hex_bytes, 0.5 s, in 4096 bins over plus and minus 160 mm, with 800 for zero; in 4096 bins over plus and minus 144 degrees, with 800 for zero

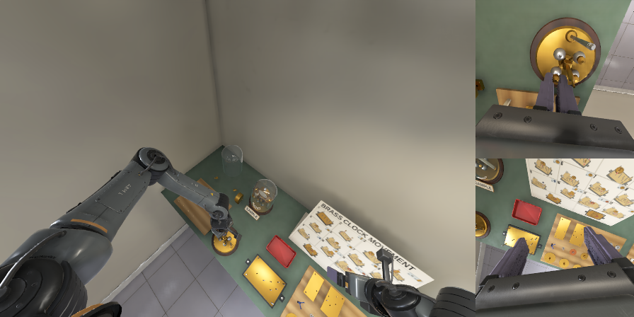R 342 619 -5, 6 97 25, 97 0 -22, 94. L -70 886 183, 1 100 0, -70 0 -71, 11. Base. Camera 966, 0 81 59, 100 0 0

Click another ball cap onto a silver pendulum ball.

8008008008008008000007F28188B8803804806FFF800800800
